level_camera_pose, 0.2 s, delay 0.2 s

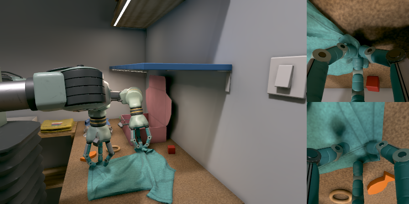R -206 358 693, 0 100 0, -94 0 33, 31, tips 0 -24 146, 21 12 147, -20 12 146. L -50 356 828, 16 96 -25, -27 28 92, 3, tips 0 9 144, 8 -4 143, -9 -5 144. Base. Camera 385, 0 17 99, 100 -1 0
R449590423500600500406500533031t500500500i500500500m500500500 L487589457516596475473528592003t500500500i500500500m500500500 B500500500

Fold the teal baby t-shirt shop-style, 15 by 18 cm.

R449591423500600500406500533032i501500500 L487589457516596475473528592009t500484489i479512484m522512484
